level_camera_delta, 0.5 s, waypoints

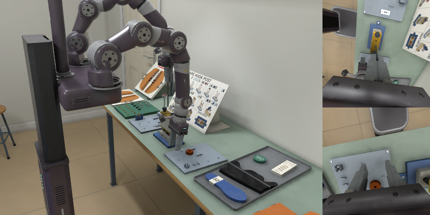R 68 677 1251, -15 98 -8, -48 0 88, 45. L 38 409 1444, 0 100 0, 88 0 48, 4. Base. Camera 742, 0 36 93, 100 -1 0

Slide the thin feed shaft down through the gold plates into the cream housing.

R570501520 L498540503500500500496 B500500500
